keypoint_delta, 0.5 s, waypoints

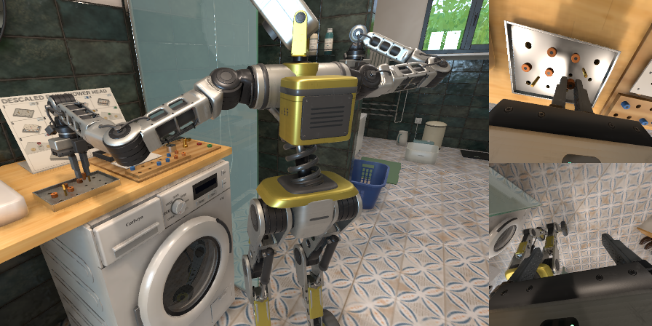R 428 126 1073, 0 100 0, 97 0 25, 110. L -514 315 735, 0 100 0, 56 0 83, 14. Base. Camera 1257, -1 37 93, 100 2 0

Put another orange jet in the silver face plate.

R500500500 L500512500492500487507500511 B500500500
